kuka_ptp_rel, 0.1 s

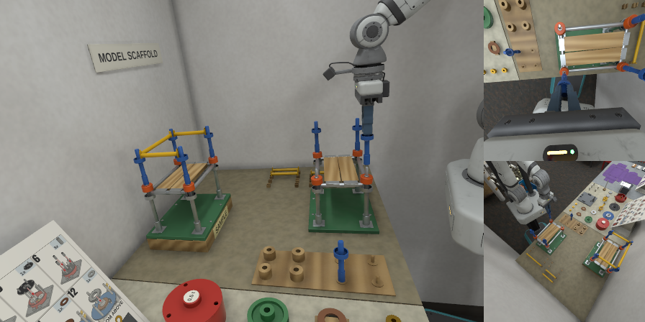R joints -20 -6 131 0 55 4, 360 108 1095, 0 0 -100, 27 -96 0, 11. Torso joints 528. Base. Camera 262 864 1317, 50 -79 -35, -86 -49 -14

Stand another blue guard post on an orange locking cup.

PTP_REL {A1 0.00, A2 0.55, A3 0.61, A4 0.00, A5 -1.16, A6 0.00}
GRIP(0.0)
